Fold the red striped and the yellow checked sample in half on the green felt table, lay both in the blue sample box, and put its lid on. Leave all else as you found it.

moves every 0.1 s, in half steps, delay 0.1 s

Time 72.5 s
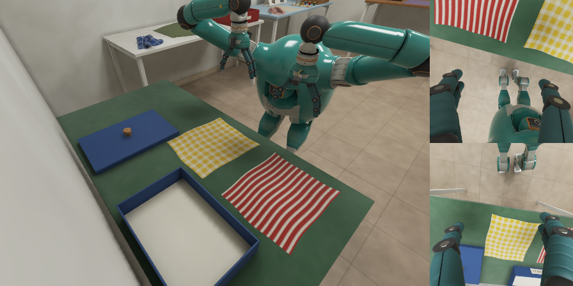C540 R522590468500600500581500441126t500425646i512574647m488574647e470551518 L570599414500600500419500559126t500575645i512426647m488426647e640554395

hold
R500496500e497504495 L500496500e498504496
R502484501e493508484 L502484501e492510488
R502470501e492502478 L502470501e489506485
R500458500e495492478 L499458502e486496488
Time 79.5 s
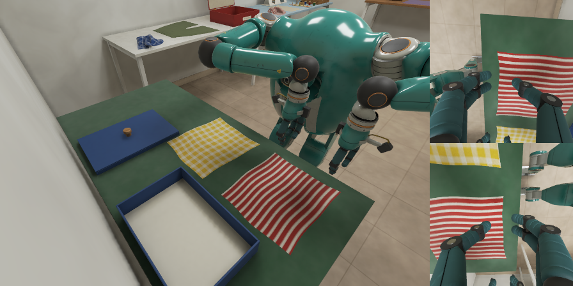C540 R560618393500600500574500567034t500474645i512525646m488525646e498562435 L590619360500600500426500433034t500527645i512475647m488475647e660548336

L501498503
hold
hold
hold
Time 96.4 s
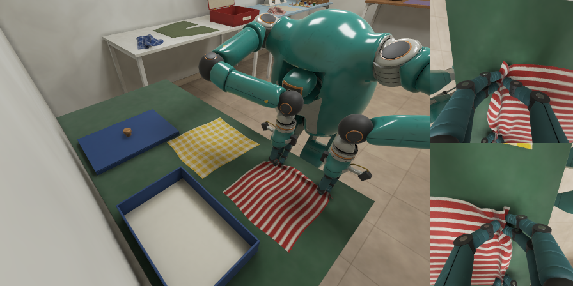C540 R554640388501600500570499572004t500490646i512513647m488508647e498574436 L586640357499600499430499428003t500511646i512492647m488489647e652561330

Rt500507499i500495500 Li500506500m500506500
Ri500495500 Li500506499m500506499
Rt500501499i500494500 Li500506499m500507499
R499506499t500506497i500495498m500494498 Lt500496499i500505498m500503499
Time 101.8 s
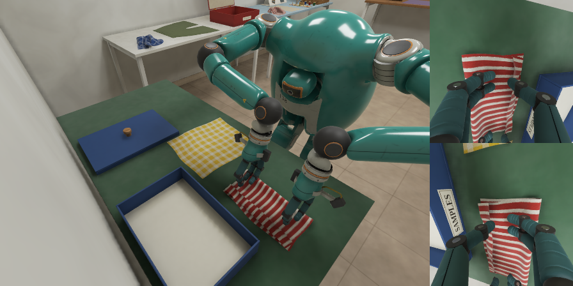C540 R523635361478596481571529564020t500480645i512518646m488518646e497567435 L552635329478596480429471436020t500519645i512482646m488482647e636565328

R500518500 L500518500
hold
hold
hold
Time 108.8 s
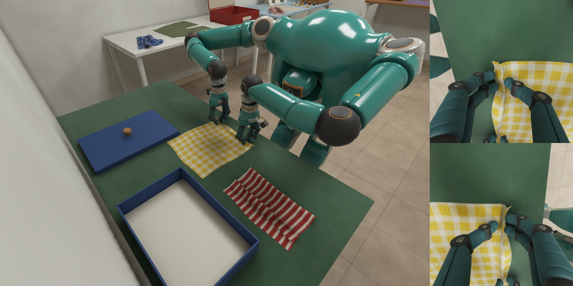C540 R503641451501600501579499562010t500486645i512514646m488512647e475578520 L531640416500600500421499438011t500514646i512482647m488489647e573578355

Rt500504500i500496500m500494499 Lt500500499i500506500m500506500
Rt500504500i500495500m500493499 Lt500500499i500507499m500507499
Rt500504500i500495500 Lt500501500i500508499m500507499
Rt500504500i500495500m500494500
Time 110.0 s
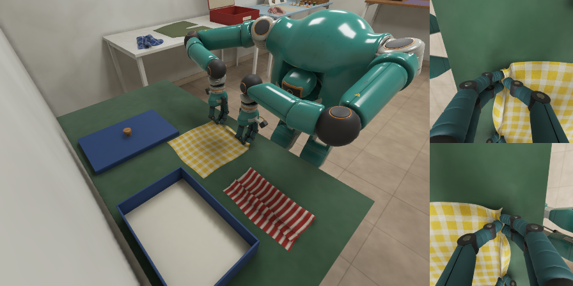C540 R502639450501600501579499562000t500494646i512505647m488506648e475577519 L530639415500600500421499438000t500512646i512495647m488498647e573578355

R480458484 L478458483
R471454476 L469454474i500507497
R466456475 L468456473
R478470483 L478472483
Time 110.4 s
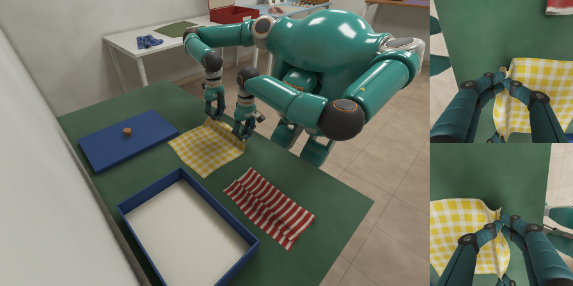C540 R498631447501600501579499562000t500494647i512505648m488505648e474573517 L526631411499600500421499438000t500510645i512498645m488499647e572572354

L491490495
hold
hold
hold
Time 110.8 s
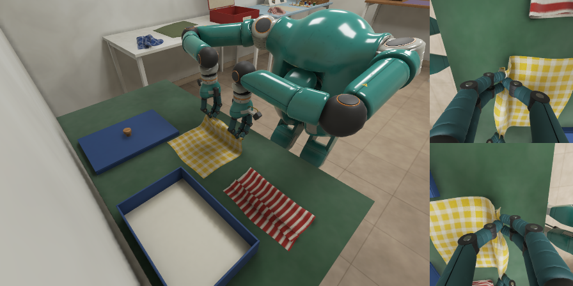C540 R495627444501600501579499562000t500494647i512505648m488505648e473571515 L523627409500600500421499438000t500510645i512498646m488499647e572570354

hold
R500502500
hold
R500502500
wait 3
R483482489 L484482488
R464466477499502501500 L464464475
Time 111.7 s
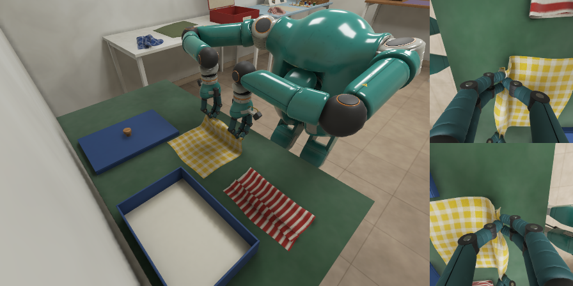C540 R495627444501600501579499562000t500494647i512505648m488505648e473572516 L523627409499600500421499438000t500510645i512498646m488499647e572570354

R449466464 L446464461
R440480456 L439478454
R436502452 L434500450
R436522452500500503500 L434520450
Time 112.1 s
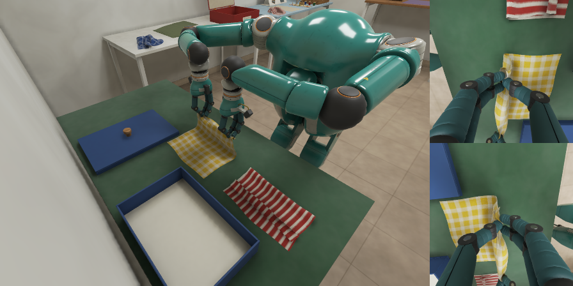C540 R485621437501600500579499561000t500494647i512505648m488505648e472570511 L513621402500600500421500438000t500510645i512498646m488499647e570566355

R441536454 L441536454
R446544458 L447544457
R453548462 L452548464
R459546468 L456546468
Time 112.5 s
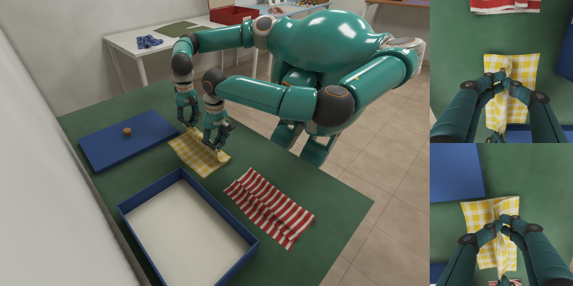C540 R472628428500600500579499561000t500494647i512505648m488505648e471575502 L500627392500600500421500438000t500510645i512498646m488499647e567568360

R465542473 L463542472
R471536479 L472536477499500501500
R482522487 L485522486
L496506496
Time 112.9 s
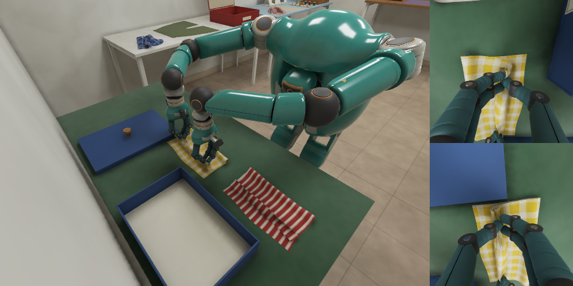C540 R465636422500600500579499561000t500494647i512505648m488505648e472580495 L492635386500600500421500438000t500510645i512498646m488499647e563572366

hold
hold
hold
hold
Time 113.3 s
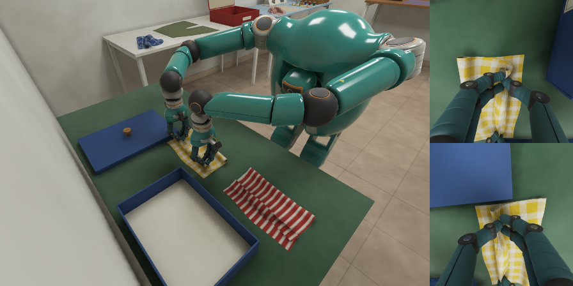C540 R463638421500600500579500561000t500494647i512505648m488505648e472580495 L491637385500600500421500439000t500510645i512498646m488499647e563573366

Rt500513493i500490495m500489494 Lt500490496i500505498m500508496
R500498500t500502497i500499498m500499497 L500498500t500497498i500496500m500498498
Rt500491499i500509499m500509498 Lt500506500i500487501m500487500
R500496500t500487499i500513499m500513498 L499496501t500509500i500484501m500484500
Rt500486500i500513500m500514500 Lt500510501i500486501m500485500
Rt500492500i500508500m500508500 Li500493500m500492500
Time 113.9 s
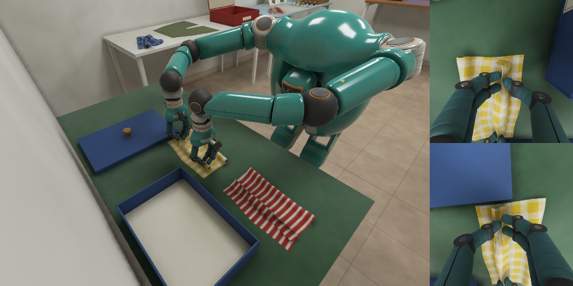C540 R463637421500600500579500561005t500488645i512511646m488510646e472580495 L491637385500600500421500438007t500514645i512489646m488490646e563572366

Rt500498500 Lt500502500
hold
hold
R501478501499500501500 L501478501497500503500
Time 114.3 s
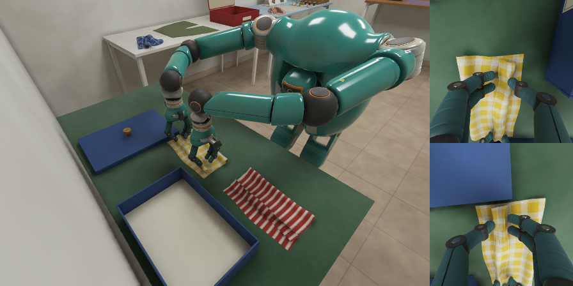C540 R463637421500600500579500561020t500481645i512518646m488518646e472580495 L491636385500600500421500438020t500519645i512482646m488482646e563572366

R504460501495500506500 L503460503495500506500
R507464504488498516500 L507466507488500516500
R514488508481498523500 L515490514481500523500
R516508509478498526500 L515508516480500525500
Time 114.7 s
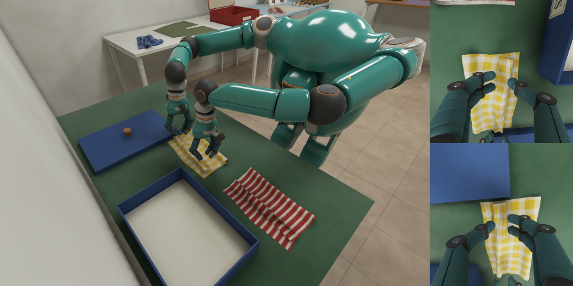C540 R464631421492599494578511561020t500481645i512518646m488518646e472577498 L492631386491599493422489439020t500519645i512482646m488482646e565569363

R514520508480498525500 L513520515483498525500
R510530504486498515500 L507532510489498515500
R506536503 L504538504496500507500
R504532504499500501500 L504532504
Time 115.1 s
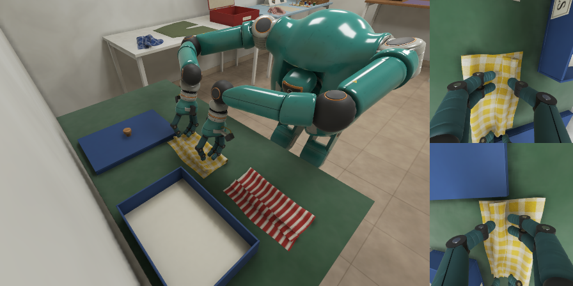C540 R467636422477596482575529560020t500481645i512518646m488518646e473579507 L494635388477596482425471440020t500519645i512482646m488482646e568570358

R507522507 L509522505
R513508509 L513510509
R518504513i500500501m500500501 L516504512
R518502513i500501501 L519502515
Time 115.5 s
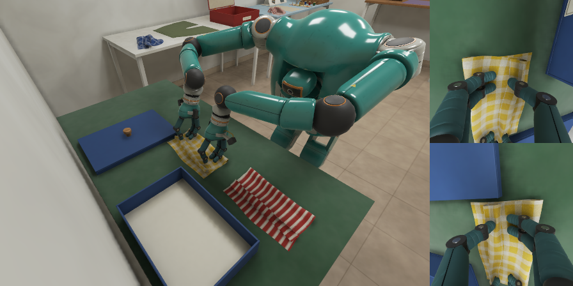C540 R469639424477595481574530560019t500481645i512517646m488517646e473581509 L496639390476595482425470441019t500519645i512483646m488483646e569573358

R516498512501500499500i500502501 L518498513500500497500i500498501m500498501
R512484511505500494500i500503501m500503501 L512482511504500493500m500497501
R509468508509500487500i500503501m500503501 L509466508509500487500i500497501
R510460509513500482500m500501500 L510460509513500482500i500499500m500499500
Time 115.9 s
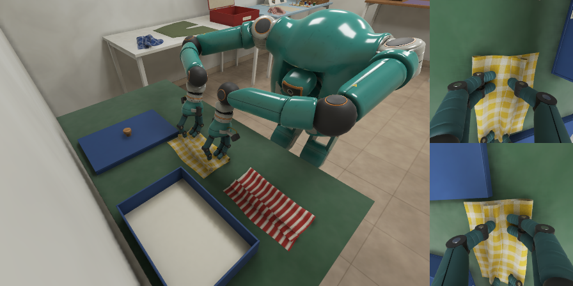C540 R472638426479596483575527560019t500481645i512517646m488517647e473580510 L499638392479596483425473440020t500519645i512483646m488483646e569572357

R519466515517500478500i500501500 L518466516517500478500
R526472519519500477500i500499500 L524472522519500477500
R526480519519500477500i500499500 L524478522519500477500
R519490512514500485500 L516488515512500484500
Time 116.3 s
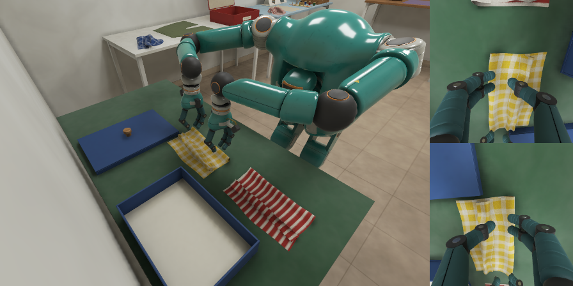C540 R477630430496600496578506562020t500481645i512518647m488518647e472576507 L504630397496600496422494438020t500519645i512482646m488482646e568569358

hold
hold
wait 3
L499502499
hold
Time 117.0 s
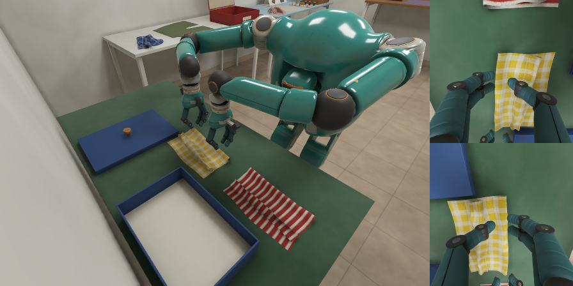C540 R479629431500600500578500562020t500481645i512518647m488518647e472576505 L505629398500600500422500438020t500519645i512482646m488482646e568569358

hold
hold
R499518499t500492500i500508500m500508500 L499518499t500508500i500492500m500492500
R497536497500502500500 L497536497
R497544497 L496544496501502501500
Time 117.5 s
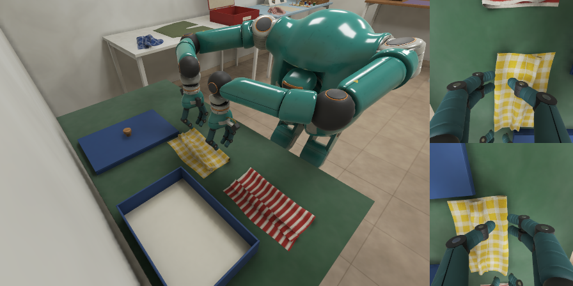C540 R479631431500600500578500562022t500480645i512519647m488519647e472576505 L505631398500600500422500438023t500521645i512481646m488481646e568570359

R498540496 L496542496m500497500
R500534497 L497534497499502501500
R499524499500502500500 L497522497
R499512499 L499512499
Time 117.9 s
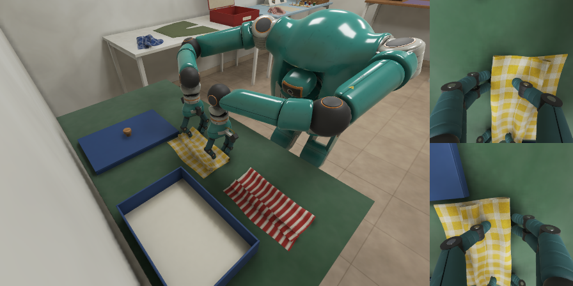C540 R478640430500600500579500562035t500473645i512526647m488526647e473581505 L504639397500600500421500439036t500527645i512474646m488474647e568575359

hold
R500506500500500500500
Rt500498501
Rt500502501i500496500m500496500 Lt500497500i500504500m500504500
R497506500t500503501i500495500m500495500 L497504497t500496500m500505500
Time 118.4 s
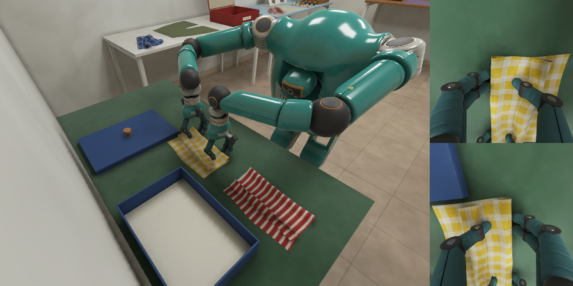C540 R478640430500600500579500561035t500474645i512526647m488526647e473581505 L504640397499600500421499439036t500527645i512474646m488474646e568575360

R494506497t500504501m500495500 L496506496i500504500
R494506497t500504500i500495500m500495500 L494506495t500496500i500504500m500505500
R494506497t500504500i500495500m500495500 L494506495t500496500i500504500m500505500
R496506496t500504500i500495500m500495500 L494506495i500504501
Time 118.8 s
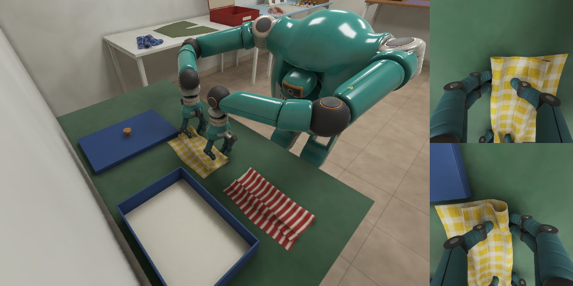C540 R477640430499600499579501561026t500478645i512521647m488521647e473581504 L503640396499600500421499439029t500524645i512478646m488476647e568575360

R494506497t500504501i500495500m500495500 L494506495t500496501i500504501m500506500
R494506497t500504501i500495500m500495500 L494506495i500505500
R494506497t500504501i500495500m500495500 L494506495t500496501i500506500m500506500
R496506499t500504500i500495500m500494500 L494508495t500495500i500507499m500506500
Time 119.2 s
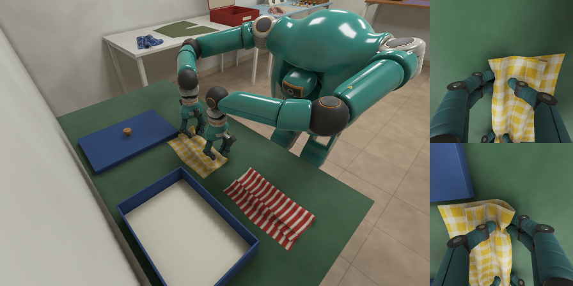C540 R476640429499600499579501561016t500483645i512516647m488516647e473581504 L502640396500600500421500439022t500519645i512480647m488480647e567575360

R497506497t500504500i500495500m500494500 L496506496t500496500i500506499m500506499
R497506497t500504500i500494500m500494500 L496506496t500496500i500506499m500506499
R496506499t500504501i500494500m500494500 L496506496500500500500t500496501i500505500m500506500
Rt500504500i500494499m500494499 Lt500497501i500505500
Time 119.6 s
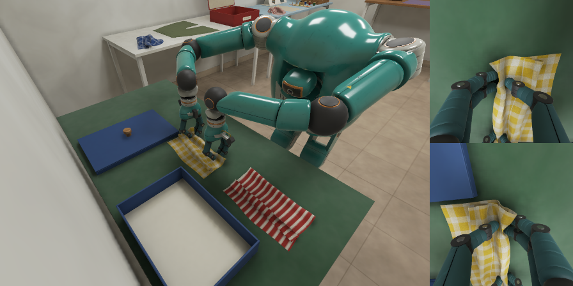C540 R475640428500600499579501561006t500488645i512512647m488510647e473581503 L501640395499600500421499439009t500513645i512487646m488486647e567575361

Rt500504500i500494499m500493499 Lt500497501i500505500m500505500
R500508500t500500499i500494500m500493499 Lt500495500i500505500m500506500
Rt500499500m500493499 Lt500499500i500505500m500506500
Ri500493500m500498499 Lt500500499i500506499m500507499
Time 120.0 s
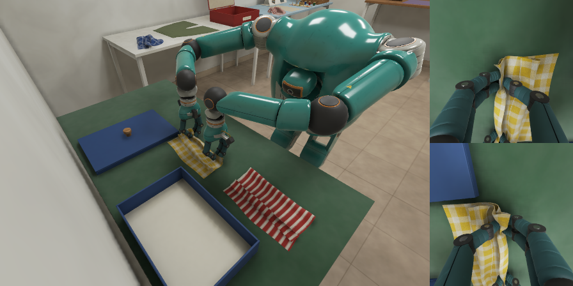C540 R475640428500600499579501561001t500490646i512507647m488508648e473581503 L501640394499600499421499439002t500511646i512491647m488490647e567575361

R497508500t500504499i500497498m500495498 Lt500500499i500507499m500508498
Rt500509497i500494496m500492496 Li500507499m500508498
Rt500513495i500491495m500489495 Lt500493498i500504498m500506497
R499504501t500513495i500489495m500488495 L500504497t500489496i500507496m500509496
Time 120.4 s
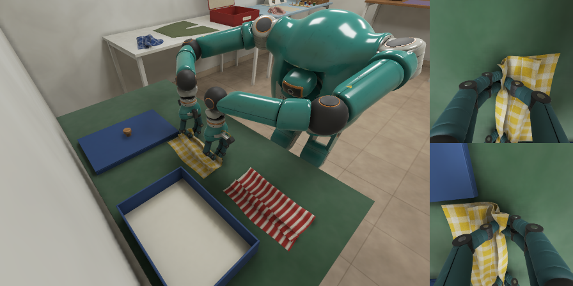C540 R475640428500600500579500561000t500489646i512506647m488506648e473581502 L501640395499600500421499439002t500513646i512495648m488493648e567575361

R499500501t500512495m500489495 L498502496t500485494i500509495m500511495
R496492499 L496492496
R491480495i500490495 L493480493
R485466489 L487468488
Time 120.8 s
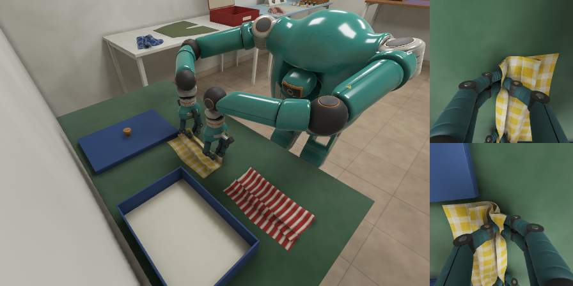C540 R475639428500600500579500561000t500490645i512505647m488505647e473581502 L500639394499600500421499439000t500511646i512495647m488493648e567575361

R478458485 L479458481
R469454477 L471454476
R466456475 L468454473
R477472484 L478472483
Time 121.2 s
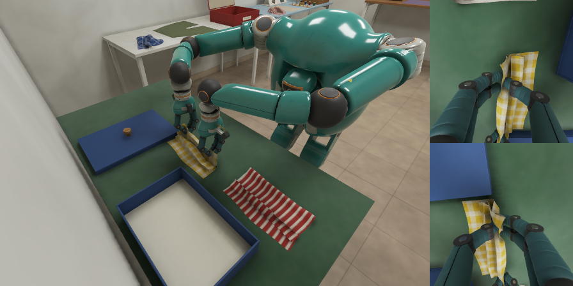C540 R471632425500600500579500561000t500490645i512505647m488505647e472577499 L497632391499600500421499439000t500511646i512495647m488493648e565570362

hold
R500500500
hold
hold
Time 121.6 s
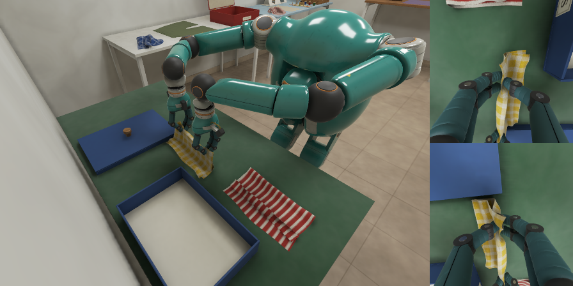C540 R467627422500600500579500561000t500490645i512505647m488505647e471576496 L493627389499600500421499439000t500511646i512495647m488493648e564567364

R493474496499500501500 L493474493499500501500
R485444489497500503500 L487444488497498503500
R480420487496500507500 L481418485496498504500
R480410487496500507500e494452486 L482408484494500503500
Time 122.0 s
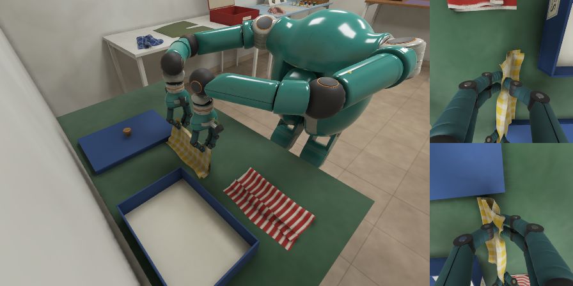C540 R466621421499600498579502561000t500490645i512505647m488505647e471573495 L492621387498600499421498439000t500511646i512495647m488493648e563564364

R484398488496500507500 L484398485495500506500
R490398488496500507500e498440485 L491400486495498506500
R504412466493498507500e502440472 L506410467493496507500
R519430441493496507500 L523430445492496509500
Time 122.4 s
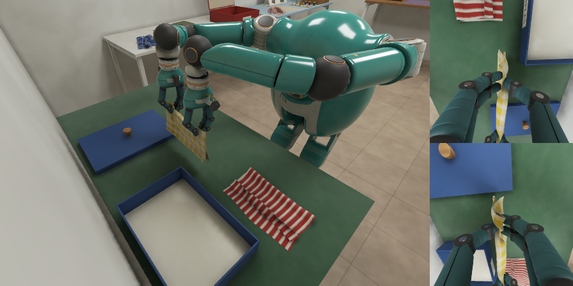C540 R463600418494600495579508561000t500490645i512505647m488505647e470562492 L488600384494600495421492439000t500511646i512495647m488493648e562552366

R531460419495494509500 L538462423493494507500
R536484405495494509500 L544484410493494507500m500511495
R538498402493494507500 L546498406495494506500
R539500405493494507500 L546498409495494506500
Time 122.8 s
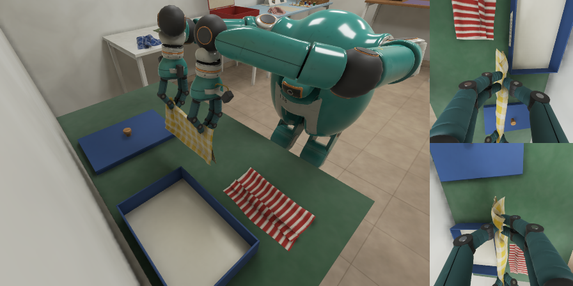C540 R467590404489599491576515563000t500490645i512505647m488505647e472556478 L494590372489599490424485437000t500511646i512495647m488493648e572547354

R535502415495494506500 L543500420495494506500
R530502429495494506500 L536500435496494504500
R515502460 L520502461497496503500
R504502487
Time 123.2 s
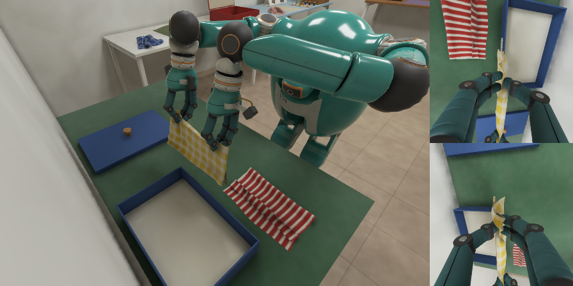C540 R476590383484598486572521566000t500490645i512504647m488505647e477556462 L504590352484598485428478434000t500511646i512495647m488493647e584548343

hold
hold
hold
hold
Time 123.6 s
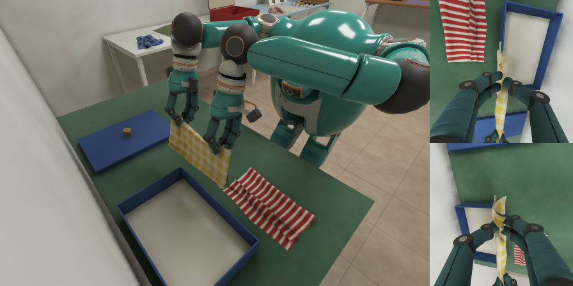C540 R476590381484598485571522566000t500490645i512504647m488505647e478556461 L505590350484597484429478433000t500511646i512495647m488494647e585548343

hold
hold
hold
hold
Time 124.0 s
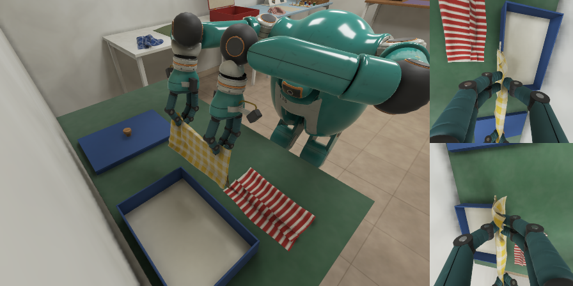C540 R476590381484598485571522566000t500490645i512504647m488505647e478556461 L505590350484597484429478433000t500511646i512495647m488493647e585548343

B503503500
B511509500
B520517499
B529524498
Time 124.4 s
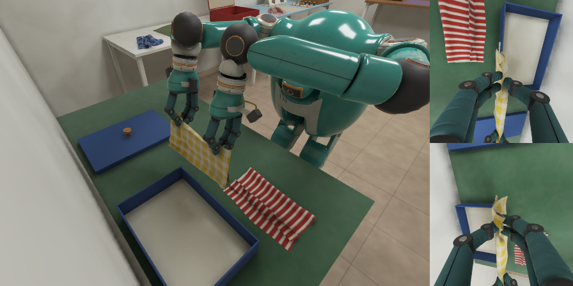C540 R476590381484597485571522566000t500490645i512504647m488505647e478556458 L505589350484597484429477434000t500511646i512495647m488493647e585548340

B535528498
B538531498
B538531498
B535529498
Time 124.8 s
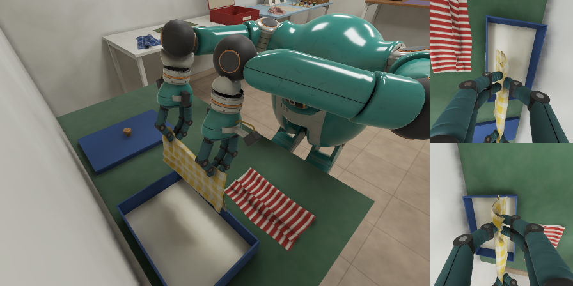C540 R473590362484598485572522566000t500490645i512504647m488505647e475556441 L501590330484597485428478434000t500511646i512495647m488494647e582548322

B529524499
B521518499
B512510499
hold
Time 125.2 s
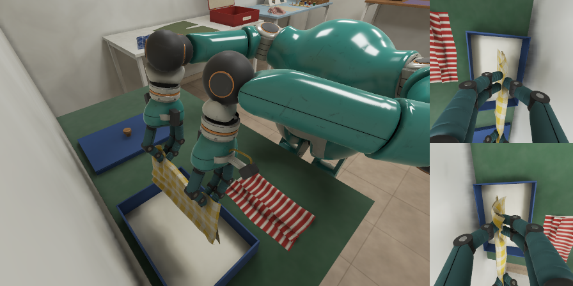C540 R470590345484598485572522566000t500490645i512504647m488505647e473556425 L498590313484598485428478434000t500511646i512495647m488494647e579548306

hold
B495496500
B491492501
hold
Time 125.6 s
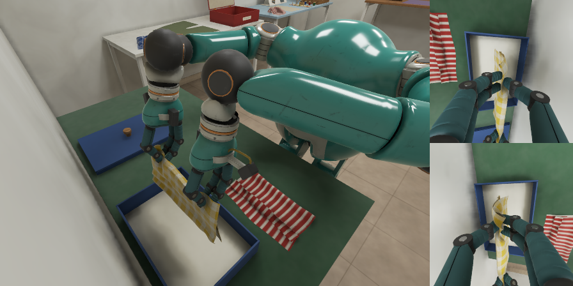C540 R470590345484598485572522566000t500490645i512504647m488505647e473556425 L498590314484597485428478434000t500511646i512495647m488494647e578548305

hold
hold
hold
hold
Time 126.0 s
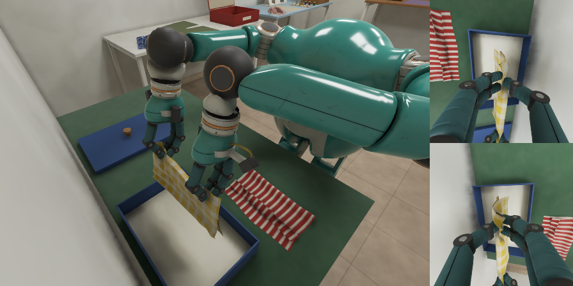C540 R470590348484598485572522566000t500490645i512504647m488505647e473556427 L499590316484597485428478434000t500511646i512495647m488494647e579548308

hold
hold
hold
hold
